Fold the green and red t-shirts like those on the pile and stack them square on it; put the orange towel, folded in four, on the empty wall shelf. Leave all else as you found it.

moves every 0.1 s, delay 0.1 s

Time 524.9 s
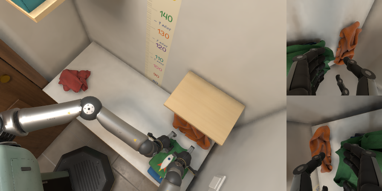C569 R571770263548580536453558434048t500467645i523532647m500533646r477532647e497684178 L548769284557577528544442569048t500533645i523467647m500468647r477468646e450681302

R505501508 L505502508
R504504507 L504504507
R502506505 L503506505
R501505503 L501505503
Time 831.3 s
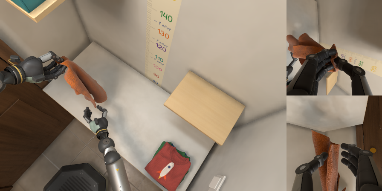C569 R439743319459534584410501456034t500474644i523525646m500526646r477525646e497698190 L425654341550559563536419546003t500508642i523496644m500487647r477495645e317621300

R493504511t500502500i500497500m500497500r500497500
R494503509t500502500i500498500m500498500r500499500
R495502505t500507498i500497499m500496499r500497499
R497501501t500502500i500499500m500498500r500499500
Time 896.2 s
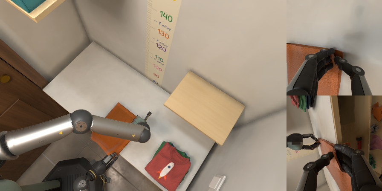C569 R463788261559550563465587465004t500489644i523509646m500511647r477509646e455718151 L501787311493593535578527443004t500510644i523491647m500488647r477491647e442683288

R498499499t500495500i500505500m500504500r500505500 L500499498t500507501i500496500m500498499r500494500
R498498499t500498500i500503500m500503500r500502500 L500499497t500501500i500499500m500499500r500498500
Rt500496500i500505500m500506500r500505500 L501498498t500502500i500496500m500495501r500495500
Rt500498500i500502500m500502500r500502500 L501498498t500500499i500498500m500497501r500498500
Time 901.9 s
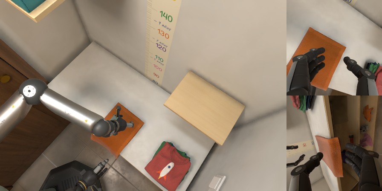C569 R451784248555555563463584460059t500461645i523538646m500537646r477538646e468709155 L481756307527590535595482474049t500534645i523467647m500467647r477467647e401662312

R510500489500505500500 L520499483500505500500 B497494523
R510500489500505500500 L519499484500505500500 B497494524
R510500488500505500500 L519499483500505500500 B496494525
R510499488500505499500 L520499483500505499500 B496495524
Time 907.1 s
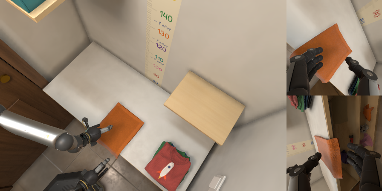C569 R452786249555554564463584460069t500456645i523543646m500543646r477542646e480697190 L450758297539579547586451513061t500540645i523461647m500461647r477461647e360671291

R500501500t500499500i500501500m500501500r500501500 L476504488498491490500t500502500i500499500m500499500r500499500
R500502501t500496500i500504500m500504500r500504500 L476506487497492489500t500505500i500495500m500495500r500495500
R501503501t500499500i500501500m500501500r500501500 L475508487497494489500t500501500i500498500m500498500r500498500
R501503501t500495500i500505500m500505500r500505500 L474511486496494488500t500504500i500495500m500495500r500495500e477511510
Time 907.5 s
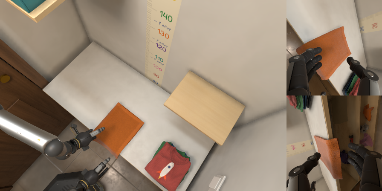C569 R453787250554554564463584460074t500453645i523545646m500545646r477545646e480698189 L440760292544574550575439526068t500544645i523458647m500458647r477458647e353676295

R501503500t500498500i500501500m500501500r500501500 L475513486496494488500t500502500i500498500m500498500r500498500e477514508
R501503500t500495500i500504500m500504500r500504500 L477514487496494488500t500505500i500495500m500495500r500495500e475517508
R502503501t500499500i500501500m500501500r500501500 L479516487496494488500t500502500i500498500m500498500r500498500e477515506
R502504502t500496500i500504500m500504500r500504500 L481518488496494487500t500505500i500496500m500496500r500496500e481507503
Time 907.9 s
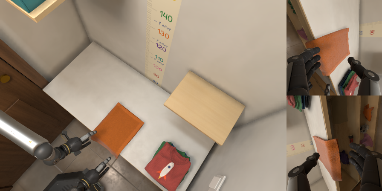C569 R454789250555554564463584460080t500450645i523548646m500548646r477548646e480700188 L430766286552568551560428535075t500547645i523454647m500454647r477454647e342682298

R502504502t500499500i500501500m500501500r500501500 L484519490497494488500t500502500i500499500m500499500r500499500e494496502
R502505502t500496500i500504500m500504500r500504500 L487520494497495489500t500505500i500495500m500495500r500495500e511484498
R503505502501499500500t500499500i500501500m500501500r500501500 L491520498497495489500t500502500i500499500m500499500r500499500
R505506503502498500500t500496500i500504500m500504500r500504500 L495520501499495492500t500505500i500496500m500496500r500496500
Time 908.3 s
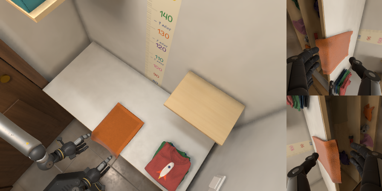C569 R455791252555554564463584460085t500448645i523551646m500551646r477551646e480702186 L423775282560561552543421544081t500550645i523451647m500451647r477451647e340681299

R505506504503497500500t500493500i500506500m500506500r500506500 L498520502502496495500t500507500i500494500m500494500r500494500e519513492
R504506504503496501500t500497500i500502500m500502500r500502500e500504498 L498522501502497496500t500503500i500497500m500497500r500497500e499537497
R504505505502497500500t500496500i500504500m500504500r500504500e502512489 L497522502502497497500t500504500i500496500m500496500r500496500e488548497
R505506504502497500500t500495500i500505500m500505500r500505500e502515487 L497521503502497497500t500506500i500494500m500494500r500494500e490547494
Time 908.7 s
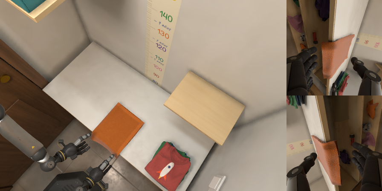C569 R457794254551552568464585462095t500443645i523556647m500556647r477556647e480702187 L422784283562554557532417545092t500556646i523446647m500446647r477446647e348686296

R505506504503497500500t500498500i500501500m500501500r500501500e501512489 L499520502502498497500t500502499i500498499m500498499r500498499e497539490
R506505503502498500500t500496500i500503500m500503500r500503500e501509490 L501519502502498497500t500504499i500497499m500497499r500497499e502530490
R504504502502498500500e502507491 L501516502502498497500t500504500i500497500m500497500r500497500e503523491
R501502501m500503500 Lt500504500i500496500m500496500r500496500
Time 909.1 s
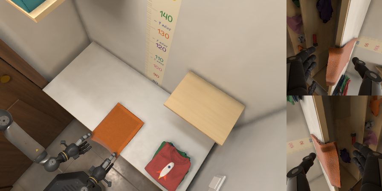C569 R459797256549550571466586463100t500440645i523558647m500558647r477558647e480707183 L421793285561551561528414544098t500558645i523443647m500443646r477443647e345703293

R499500500 L499501499
Ri500501500r500501500 L499499499
hold
hold
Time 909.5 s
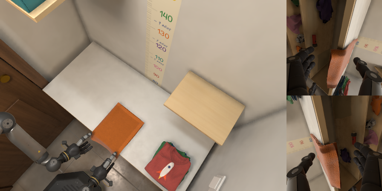C569 R460797257548549572466587463105t500438645i523561647m500561647r477561647e480708182 L422795285562549562526413543105t500562645i523439647m500439647r477439647e347706291

hold
L499500500
R498499499 L498500500
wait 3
R502499502 L501499501
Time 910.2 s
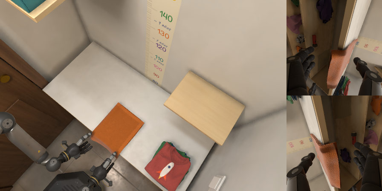C569 R460797257548549572466587463105t500438645i523561647m500561647r477561647e480708182 L421796285562549562526413543105t500562645i523439647m500439647r477439647e346706291

R505499506e504506487 L504499504e486507502
R507499509e505510481 L506499507e482510502
R509499510e504511480 L506499509e483509501
R510499512e503511481 L508499509e485508501
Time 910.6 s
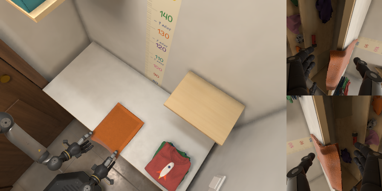C569 R462797259548550572466587463105t500438645i523561647m500561647r477561647e481710178 L423796287561549562526414543105t500562645i523439647m500439647r477439647e342708292

R510499512e502511483 L508499510e486508500
R510498512e501510485 L508499510e487508500
R510498513e500506490 L508499510e489507499
R510499512 L508499509e492505499
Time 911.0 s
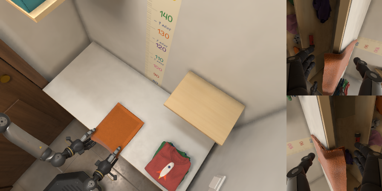C569 R466797265548550572466587463105t500438645i523561647m500561647r477561647e482715171 L427796292561549562526414543105t500562645i523439647m500439647r477439647e337711292

R510499512 L507499509
R507499510 L506499508
R505498506t500501500i500499500m500499500r500499500 L504498505t500499500i500501500m500501500r500501500
R502495503t500504500 L502495503
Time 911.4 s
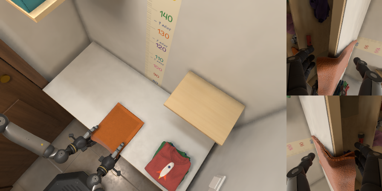C569 R471797270548550572466587463105t500438645i523561647m500561647r477561647e482716170 L430796296561549562526414543105t500562645i523439647m500439647r477439647e334712292

R500493500t500501500 L501493501t500498500i500502500m500502500r500502500
R498493499t500502500 L500492500t500497500i500501500r500501500
R498495498t500506501i500497501m500497501r500497501 L499493499t500493501i500503501m500503501r500503501
R498496497t500501500i500497500m500497500r500497500 L499495499t500498500i500502500m500502500r500502500
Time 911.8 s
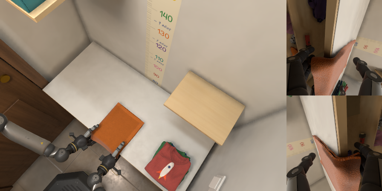C569 R471795271548550572466587463103t500440645i523560647m500560647r477560647e483715170 L431794297561549562526414543102t500561645i523440647m500441646r477440647e333711293

R497497495t500502500i500499500m500498500r500498500 L499496498t500498500i500502500m500502500r500502500
R495497494t500498499m500501499r500501499 L498496497t500502500i500500499r500500499
R494497493t500502500i500498500m500498500r500498500 L497496496t500499500i500503500m500503500r500503500
R495498493t500501500i500499500m500499500r500499500 L497497496t500498500i500502500m500502500r500502500
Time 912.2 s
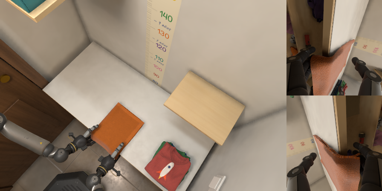C569 R470794269548550572466586463098t500442645i523558647m500558647r477558647e483714169 L431792297561549562526414543097t500558645i523443647m500443647r477443647e333710293

R495498494t500506500i500497500m500496500r500496500 L497497496t500500499m500501500
R495497494t500501500i500499500m500498500r500498500 L497497496t500497500i500503500m500503500r500504500
R495496494t500503500i500496500m500495500r500495500 L497498497t500499500i500501500m500501500r500502500
R495496494i500496500m500495500r500495500 L497498497t500493500i500504500m500504500r500504500
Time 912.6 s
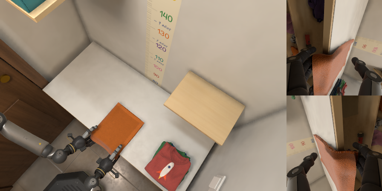C569 R468793267548550572466587463092t500445645i523556647m500555647r477555647e483713169 L430791295561549562526414543094t500557645i523445647m500445647r477445647e333709293

R495496495m500495500 L498497497t500499500i500503500
R496496495t500502500i500496500m500496500r500495500 L498497497t500497500i500505500m500505500r500505500
R496495495t500504500i500496500m500495500r500495500 L498497496t500496500i500505500m500505500r500505500
R496495495t500503500i500496500m500495500r500495500 L497497496t500497500i500505500m500505500r500505500
